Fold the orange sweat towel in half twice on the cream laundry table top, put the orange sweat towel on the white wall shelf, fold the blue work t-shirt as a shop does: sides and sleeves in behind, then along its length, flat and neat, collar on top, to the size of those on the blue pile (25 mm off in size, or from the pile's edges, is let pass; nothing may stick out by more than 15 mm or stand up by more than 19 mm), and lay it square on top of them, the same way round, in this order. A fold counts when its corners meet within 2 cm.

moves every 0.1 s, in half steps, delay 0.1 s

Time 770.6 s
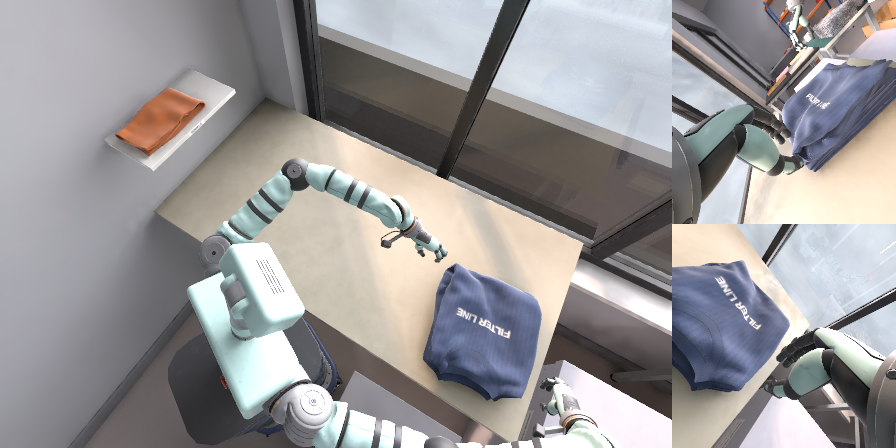C563 R619736251499600500539500592030t513518605i518561606m504561606e547721219 L562737345524596488414527544030t512482605i518439605m503439605e464692389

R494496496
hold
L494504505497500495500
L491510509496500491500
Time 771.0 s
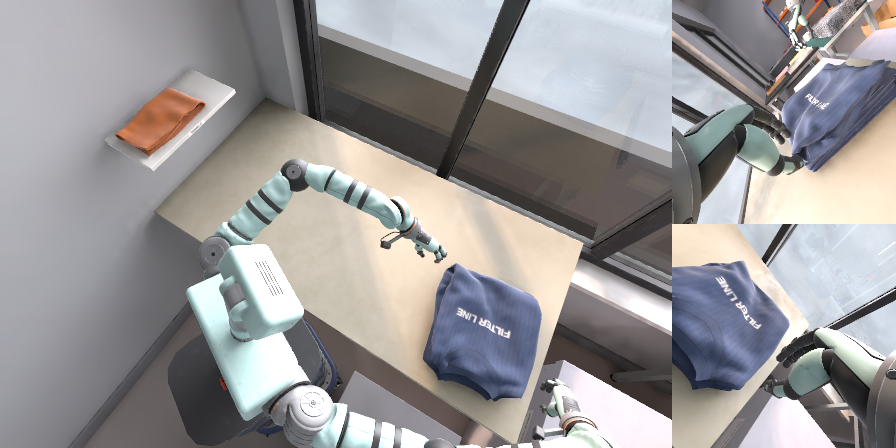C563 R619736250500600501539500592030t513518605i518561606m504561606e547721219 L562737344524596488414527544030t512482605i518439605m503439605e464691389

L487512509494500487500
L484512508490500485500
L485516510489500483500
L484520512491500482500e486508516
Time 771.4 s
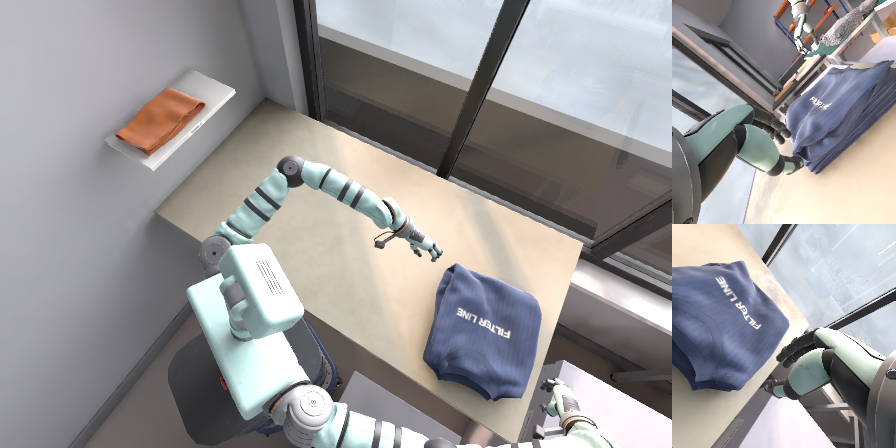C563 R619736250500600501539500592030t513518605i518561606m504561606e547721219 L560740346534592483418538542030t512482605i518439605m503439605e461693393

L482520509490500480500e491488504
L481522507490502480500e497468490
L479522508490502480500e503476487
L479522511488500479500e501504502
